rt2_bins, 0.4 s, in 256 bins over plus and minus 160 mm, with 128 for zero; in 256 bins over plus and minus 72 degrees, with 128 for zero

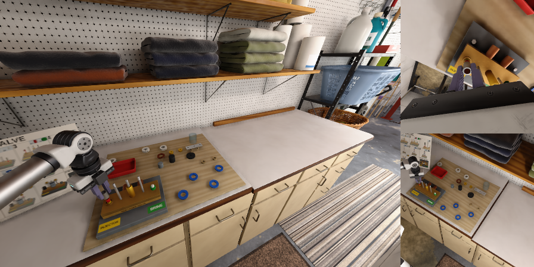R 676 170 120, 0 0 -100, 71 -70 0, 18. Base. Camera 253 -35 557, 79 -33 -51, -39 -92 0

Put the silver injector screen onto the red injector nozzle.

0 127 127 125 128 128 128 253 128 128 128
